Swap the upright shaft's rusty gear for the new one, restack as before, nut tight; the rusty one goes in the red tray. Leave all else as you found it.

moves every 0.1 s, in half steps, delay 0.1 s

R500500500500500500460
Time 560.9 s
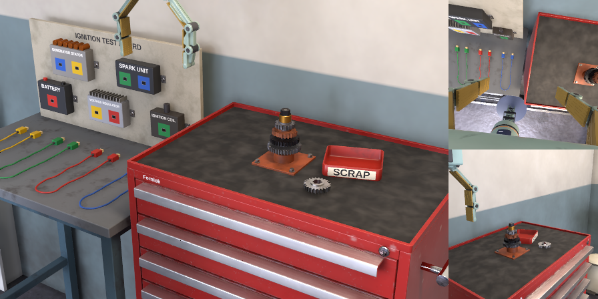C524 R457624652500600500583500445176e392475578

R511500493500514500460
R528500486500534500460
R546502477500554500460
R557502473500568500460
R563502470500574500460
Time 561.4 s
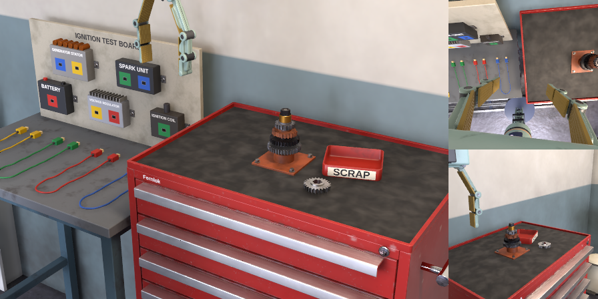C524 R465624648500600500559500420119e396476577

R565502469500574500460
R565502469500574498460
R565502469500576498460
R562502468500574498460
R563504470498574498500
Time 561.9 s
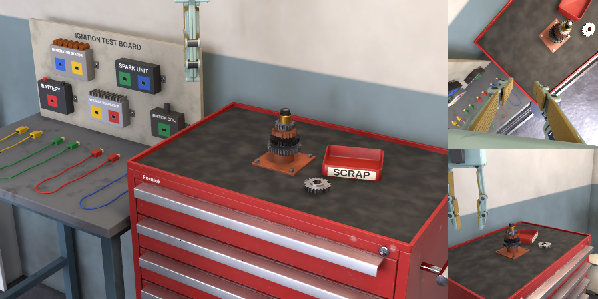C524 R480624641499600501502501400054e403478575

R563502470498574498500
R565502469498576498500
R565504469499576496500
R563506470499574496500
R563504470500574498500
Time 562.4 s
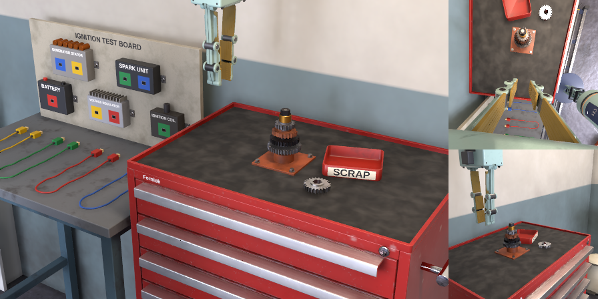C524 R497625633499600500439500421035e413482574

R562504468500574498500
R565506469500576498500
R563506470500576498500
R565508469500576498500
R563512470498574498500
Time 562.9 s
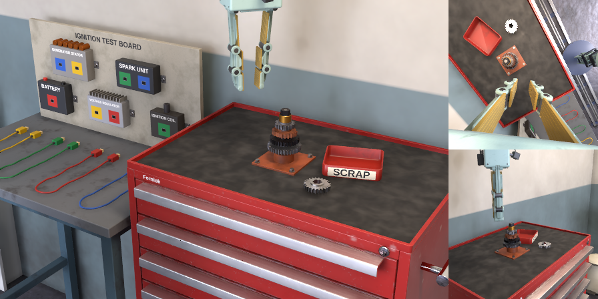C524 R515627624499600501401499484035e425487571

R561510470497574497500
R563512470499574496500
R557520473500572498500
R548526477500566498500
R530534487500546498500
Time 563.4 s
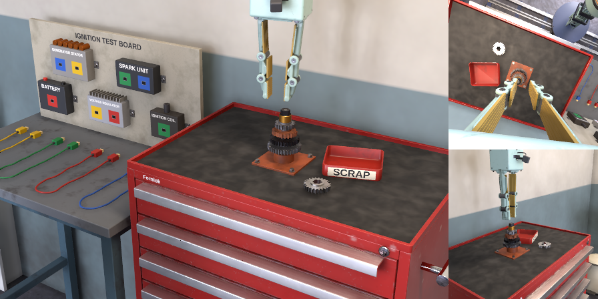C524 R529630617499600500409499542035e434493570

R513534493499522496500
R502532498
R498524500
R500510500
hold
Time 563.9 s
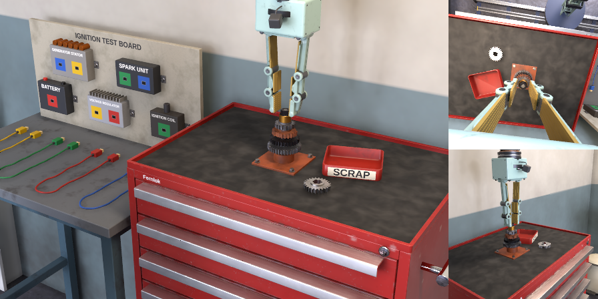C524 R531638616500600500417500555035e439496570

hold
R498500500
hold
hold
hold
R500500500500500500464
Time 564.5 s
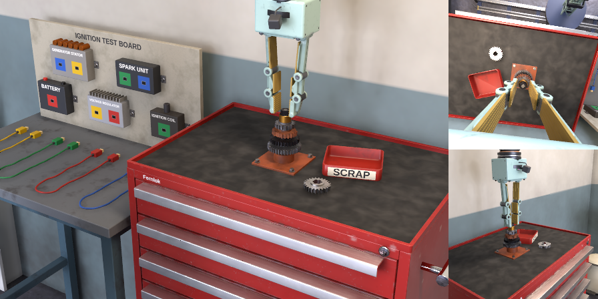C524 R531638616500600500416500555035e438496570

hold
hold
hold
hold
hold
R500500500500492500500
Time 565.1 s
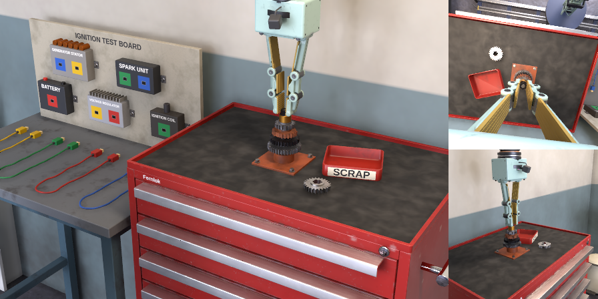C524 R531638616500600500416500555018e438496570

R500500500500462500500
R500500500500430500500
R500500502500416500500
R500500502500414500500
R500500502500414500500
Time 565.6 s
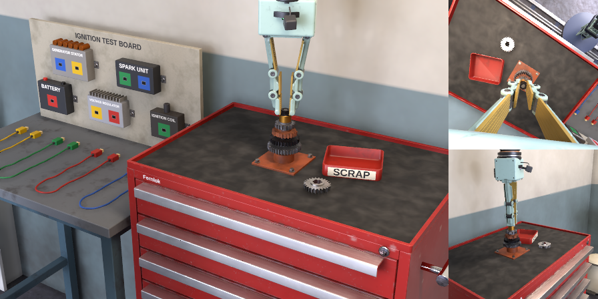C524 R532638616500600500400500510018e438496570

R500500502500414500500
R498500502500414500500
R498500502500414500500
R498500502500414500500
R497500503500412500500
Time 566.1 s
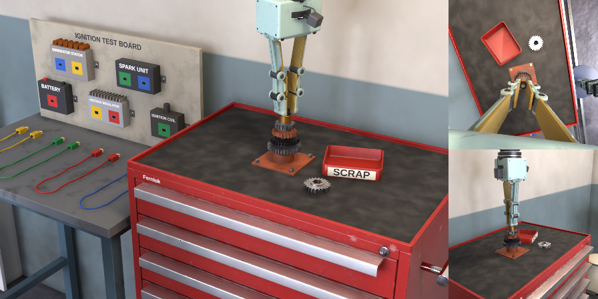C524 R532638616500600500422500437018e439496570

R497500503500412500500
R496500501500414500500
R496500501498414500500
R496500501498414500500
R496500501498414502500
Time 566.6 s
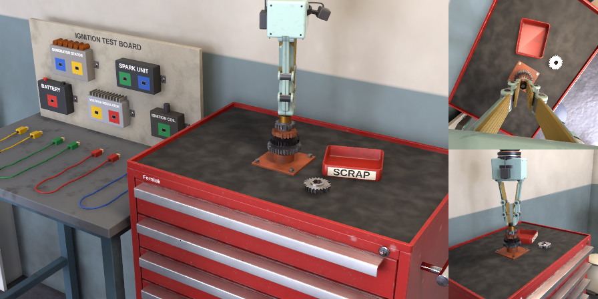C524 R532638617501600500489500401018e439496570

R496500499500414502500
R496500499500414502500
R496500499500414500500
R496500499498414500500
R495500497498412500500
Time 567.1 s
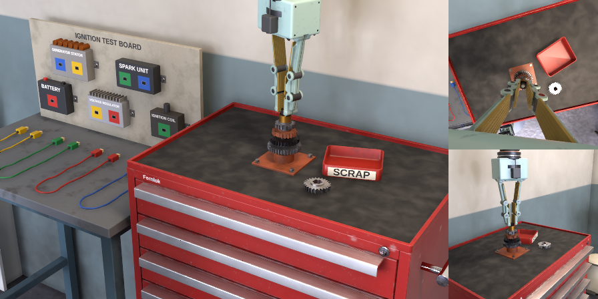C524 R532638617501600501562500422018e439496570

R497500497498412500500
R497500497498414500500
R497500497498414500500
R497500497498414500500
R499500496498414500500
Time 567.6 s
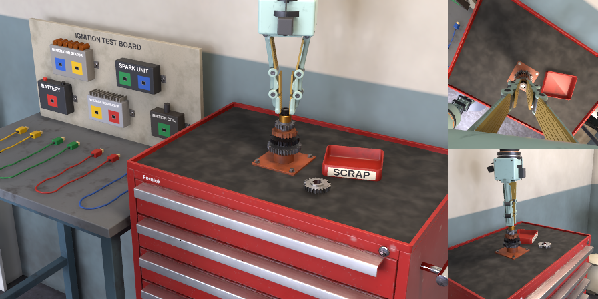C524 R532637617500600501599500488018e439496570

R499500496498414500500
R499500496498414500500
R501500496498414500500
R501500496498414500500
R501500496500414500500
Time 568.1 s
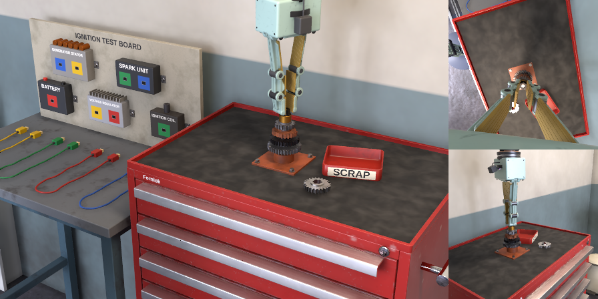C524 R531637617500600500579500561018e439496571

R502500498500414498500
R502500498500412498500
R503500497498414498500
R503500497500432500500
R504500499500466500500
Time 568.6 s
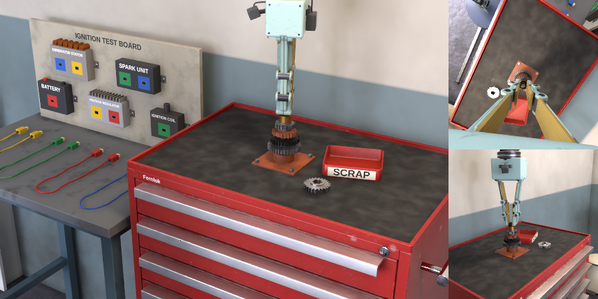C524 R531637617499600500510500600018e439496570

R504500499500490498500
hold
hold
R500500500500500500500
hold
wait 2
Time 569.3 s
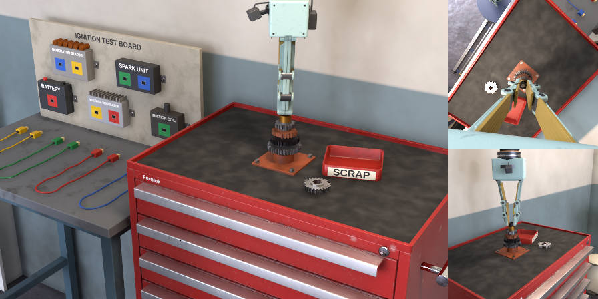C524 R531637617500600500505500600018e438496570

R500500500500502500511
hold
hold
hold
R502500500500512500500
R502500500500538500500
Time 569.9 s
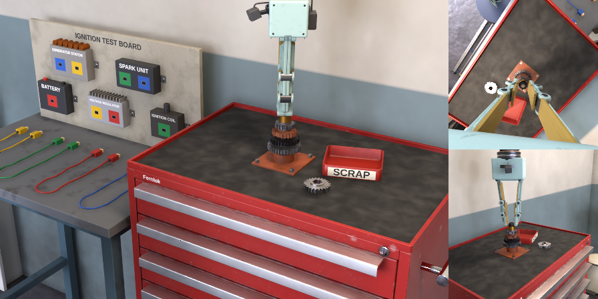C524 R531637617500600500506500600029e438496571

R502500500500562500500
R502500500500574500500
R502500500500580500500
R500500500500584500500
R500500500500586500500
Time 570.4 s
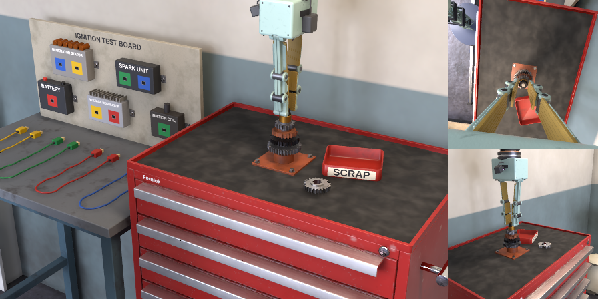C524 R532637616500600500561500579029e439496570

R500500500500586500500
R500500500500586500500
R500500500500586500500
R500500500498586500500
R500500500498586500500
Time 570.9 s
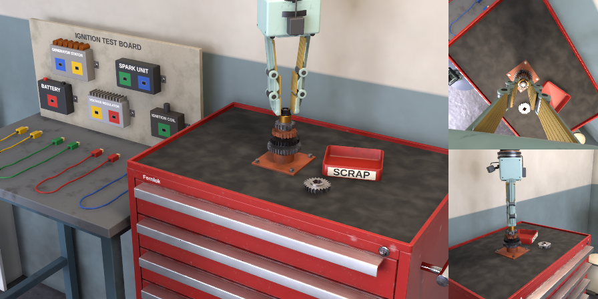C524 R532637616500600500599500514029e439496570

R500500500500586500500
R500500500500586500500
R500500500500586500500
R500500502500586500500
R500498500500586500500
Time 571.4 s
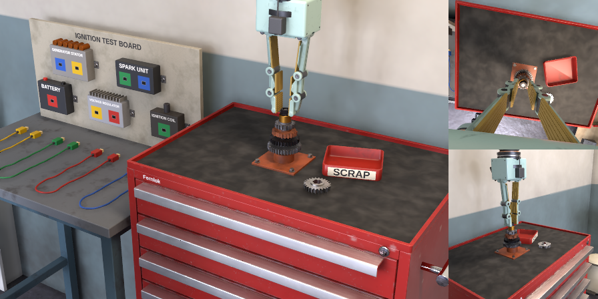C524 R532638617500600500580500441029e439496571

R500500500500586500500
R500502500500586500500
R500500500500588500500
R500500500500586500500
R500500500500586500500
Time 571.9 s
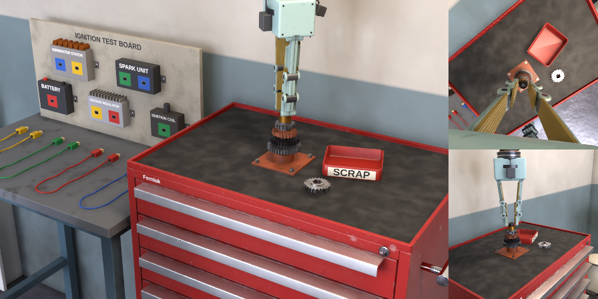C524 R532637617500600500515500401029e439496571

R500500500500586500500
R500500500500586500500
R500500500500586500500
R500500500500586500500
R500500500500586500500
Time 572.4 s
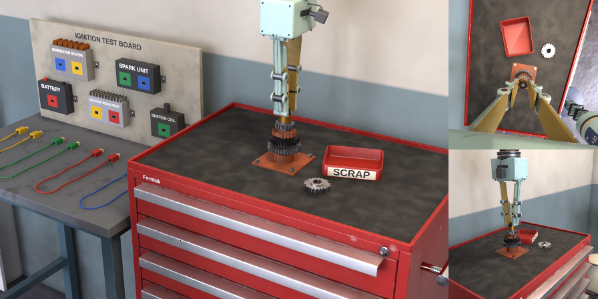C524 R532637617500600500435500424029e439496571

R500500500500586500500
R500500500500586500500
R500500500500586500500
R500500500500586500500
R500500500500586500500
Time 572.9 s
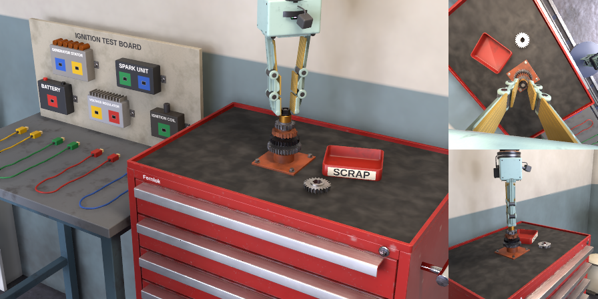C524 R532637617500600500401500484029e439496571

R500500500500586500500
R500500500500586500500
R500500500500576500500
R500500500500544500500
hold
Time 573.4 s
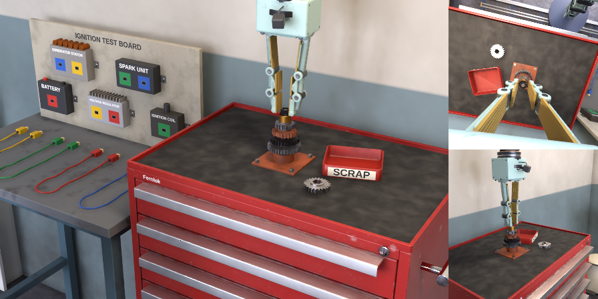C524 R532637617500600500416500554029e439496571

R500500500500502500500
hold
hold
R500500500500498500471
hold
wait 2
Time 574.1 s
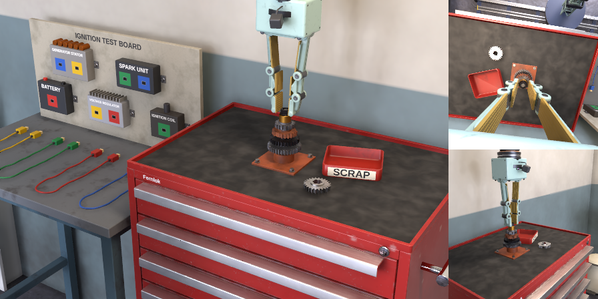C524 R532637617500600500416500555020e439496570

hold
hold
R500500500500490500500
R500500500500460500500
R500500500500430500500
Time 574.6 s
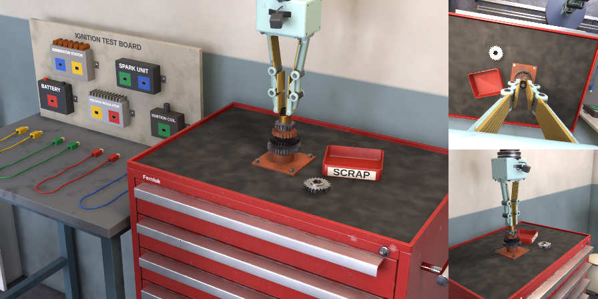C524 R532637616500600500415500553018e439496570

R500500500500416500500
R500500500500412500500
R500500500500414500500
R500500500500414500500
R500500500500414500500
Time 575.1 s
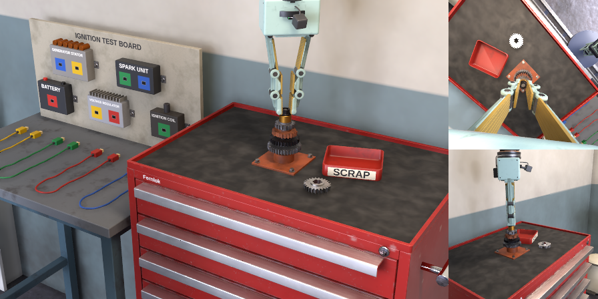C524 R532637616500600500401500485018e439496571

R500500500500414500500
R500500500500414500500
R500500500500414500500
R498500500500414500500
R498500500500414500500
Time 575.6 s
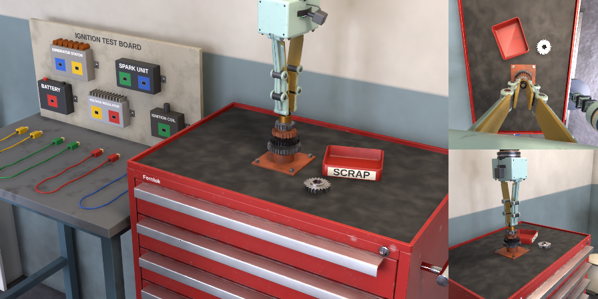C524 R532637617500600500441500420018e439496571

R500500500500414500500
R500500498500414500500
R500500498500412500500
R498500500500414500500
R498500500500414500500
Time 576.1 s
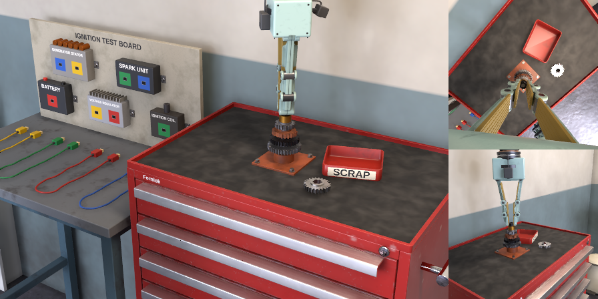C524 R532637617500600500514500401018e439496571

R498500500500414500500
R500500498500412500500
R500500498500414500500
R500500498500414500500
R500500500500414500500
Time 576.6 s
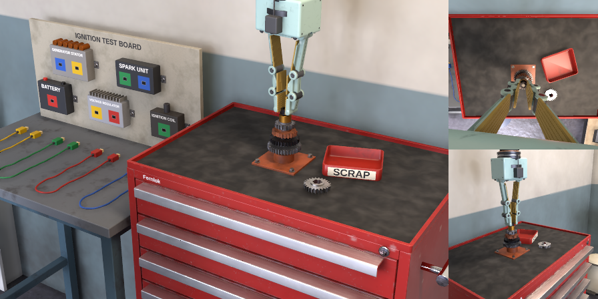C524 R532637617500600500580500440018e438496571

R500500500500414500500
R500500500500414500500
R500500498500414500500
R500500498500414500500
R500500498500412500500
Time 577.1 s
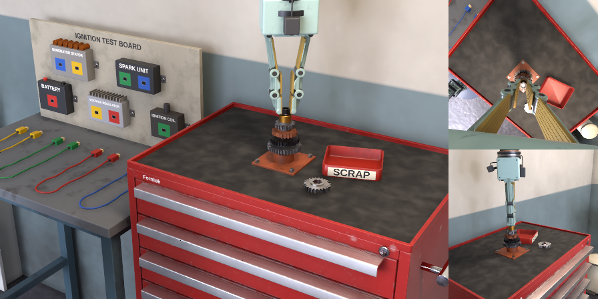C524 R532637617500600500599500512018e439496570

R500500500500412500500
R500500500498414500500
R500500500500414500500
R500500500500414500500
R500500498500414500500
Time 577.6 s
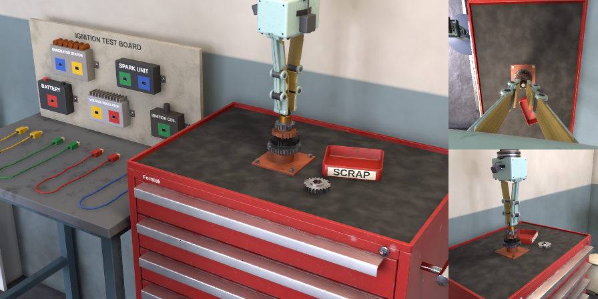C524 R532637617500600500555500583018e439496570

R500500500500414500500
R500500500500436500500
R500500500500468500500
hold
hold
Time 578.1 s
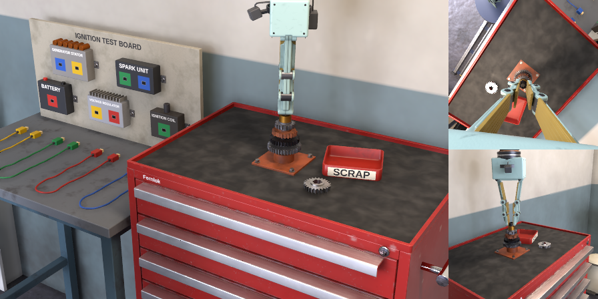C524 R532637617500600500506500600018e439496570

R500500500500500500511
hold
hold
hold
hold
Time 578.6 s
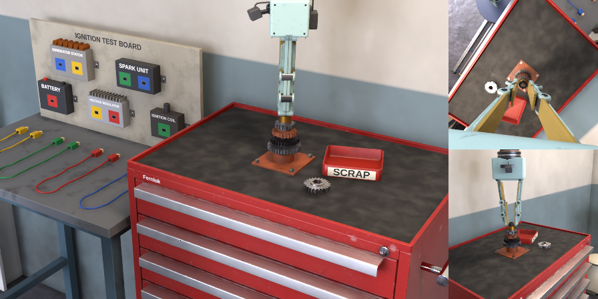C524 R532637617500600500505500600029e439496570

R500500500500522500500
R500500500500556500500
R500500500500580500500
R500500500500586500500
R500500500500586500500
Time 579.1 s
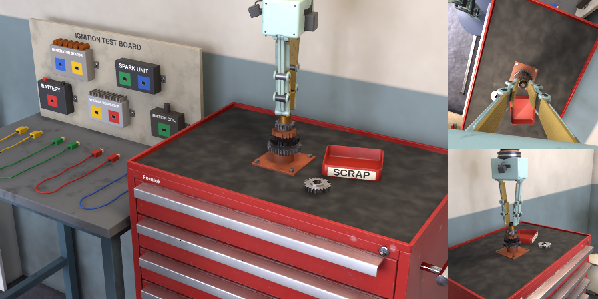C524 R532637617500600500545500589029e439496570

R500500500498586500500
R500500500498586500500
R500500500500586500500
R500500500500586500500
R500500500500586500500
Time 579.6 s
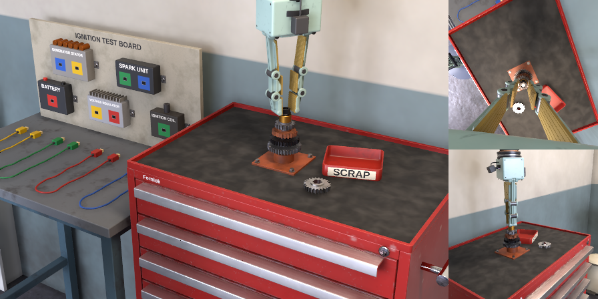C524 R532637616500600500597500525029e439496570

R500502500500586500500
R500500500500586500500
R500498500500586500500
R500500500500586500500
R500500500500586500500
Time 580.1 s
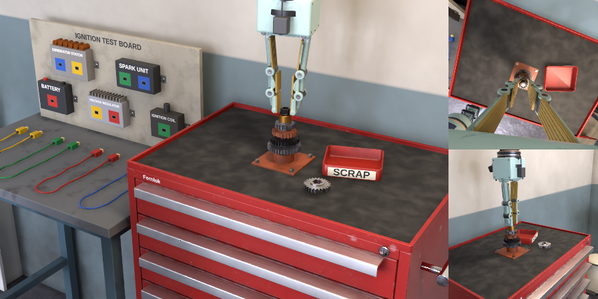C524 R532637616500600500586500449029e439496570

R500500500500586500500
R500500500500588500500
R500500500500586500500
R500500500500586500500
R500500500500586500500
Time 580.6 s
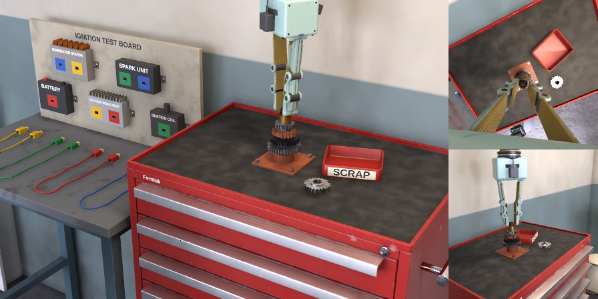C524 R532637617500600500534500406029e439496570

R500500500500586500500
R500500500500586500500
R500500500500586500500
R500500500500586500500
R500500500500586500500
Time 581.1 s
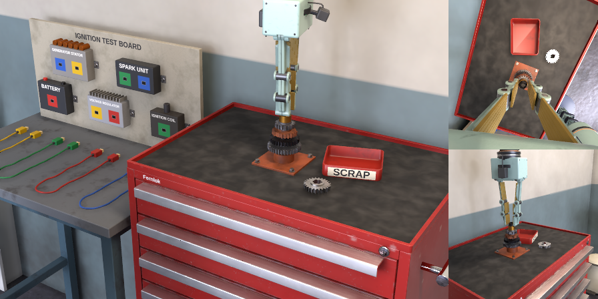C524 R532637616500600500457500410029e439496571

R500500500500586500500
R500500500500586500500
R500500500500586500500
R500502500500586500500
R500500500500586500500
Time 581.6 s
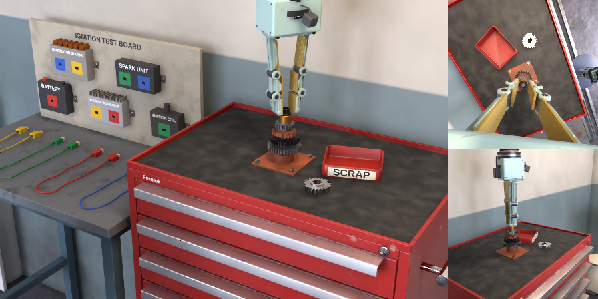C524 R532637617500600500406500466029e439496571

R500498500500586500500
R500500500500586500500
R500500500500586500500
R500500500500580500500
R500500500500552500500
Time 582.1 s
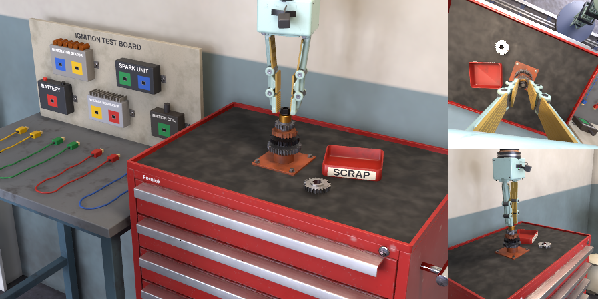C524 R532637617500600500409500541029e439496571

hold
hold
hold
R500500500500500500471
hold
hold
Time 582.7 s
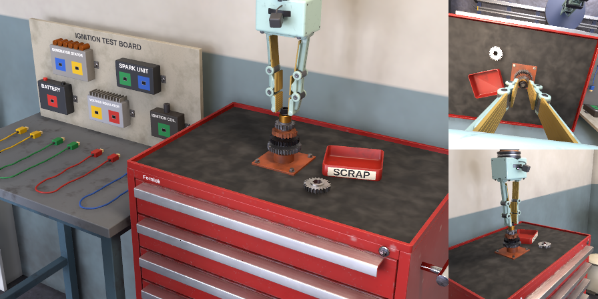C524 R532637616500600500417500555026e439496571

hold
hold
hold
R500500500500480500500
R500500500500448500500
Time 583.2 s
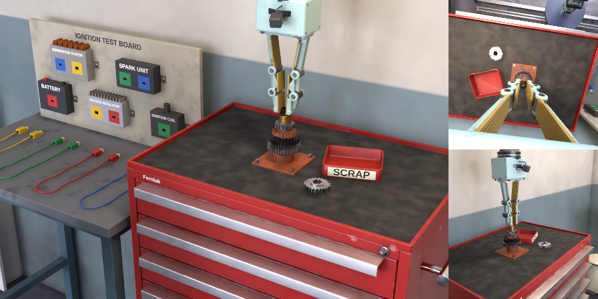C524 R532637616500600500416500554018e439496571

R500500500500424500500
R500500500500416500500
R500500500500414500500
R500500500500412500500
R500500500500414500500
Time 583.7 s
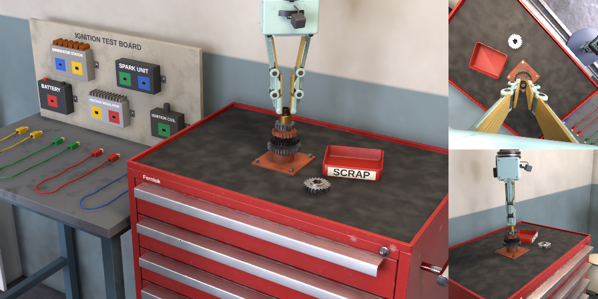C524 R532637616500600500401500488018e439496571

R500500500500414500500
R500500500500414500500
R500500500500414500500
R498500500500414500500
R498500500500414500500
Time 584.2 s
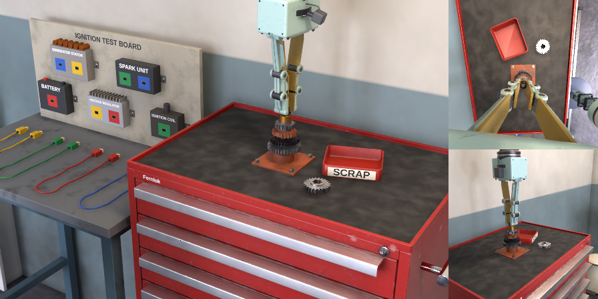C524 R532637616500600500444500417018e439496571

R498500500500414500500
R498500500500414500500
R498500500500414500500
R498500500500414500500
R498500500500412500500
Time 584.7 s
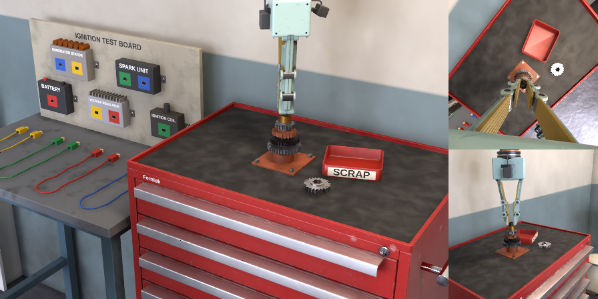C524 R532637617500600500511500401018e438496571

R500500498500414500500
R500500498500414500500
R498500498500414500500
R498500500498414500500
R498500500498414500500
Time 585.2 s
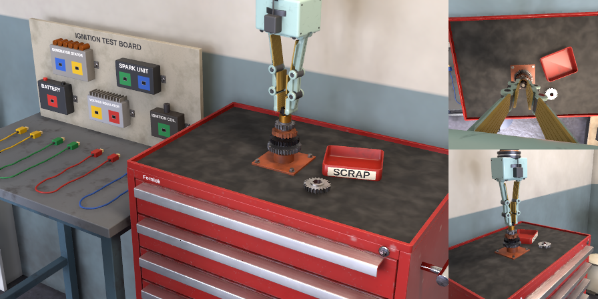C524 R532637617500600500582500443018e438496570

R500500498500412500500
R500500498500412500500
R500500498500414500500
R500500500498414500500
R500500498500414500500
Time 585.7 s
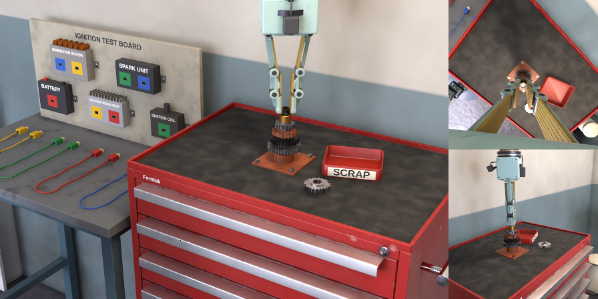C524 R532637617500600501600500510018e438496570

R500500498498414500500
R500500498500414500500
R500500500500414500500
R500500498500414500500
R500500500498414500500
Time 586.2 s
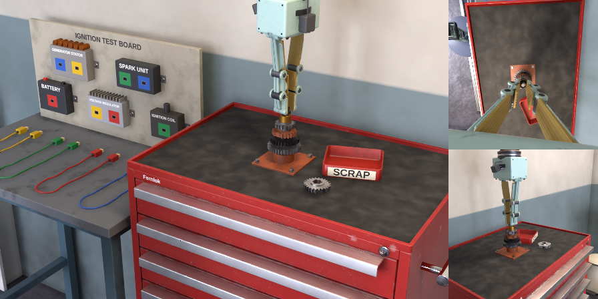C524 R532637617500600501564500577018e439496570

R500500500500414498500
R500500500500416498500
R502500500500444500500
hold
hold
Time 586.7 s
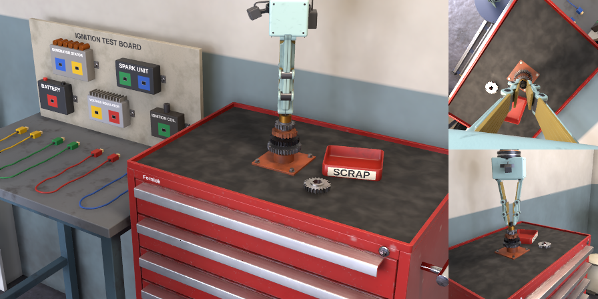C524 R532637617499600500505500600018e439496570

R500500500
R500500500500500498511
hold
hold
hold
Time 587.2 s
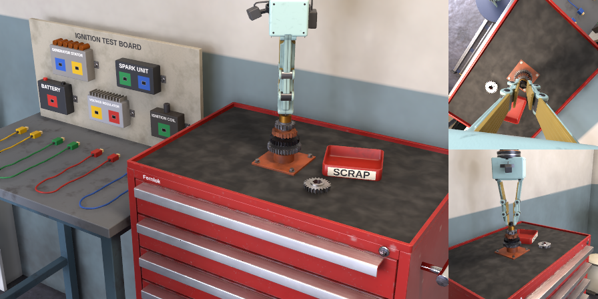C524 R532637617500600500505500600029e438496570

R500500500500504500500
R500500500500532500500
R500500500500564500500
R500500500500582500500
R500500500500586500500
